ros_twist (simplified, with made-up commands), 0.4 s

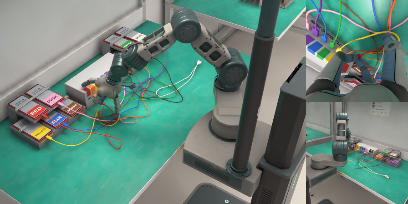R 596 126 71, 48 1 -88, -1 100 0, 0, tips 0 -9 156, 96 0 156, 0 8 156, -96 0 156. Base. Camera -368 1107 1201, 44 -63 -64, -82 -58 0

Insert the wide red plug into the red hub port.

twist: {linear: {x: 0.064, y: -0.002, z: -0.009}, angular: {x: 0.05, y: 0.10, z: 0.02}}
gripper: {position: 0.000}
thumb: {thumb_x: 0.000, thumb_y: 0.000, thumb_z: 0.000}
index: {index_x: 0.000, index_y: 0.000, index_z: 0.000}
middle: {middle_x: 0.000, middle_y: -0.003, middle_z: -0.003}
ring: {ring_x: 0.000, ring_y: 0.000, ring_z: 0.000}
cmd_vel: {linear: {x: 0.000, y: 0.000}, angular: {z: 0.000}}
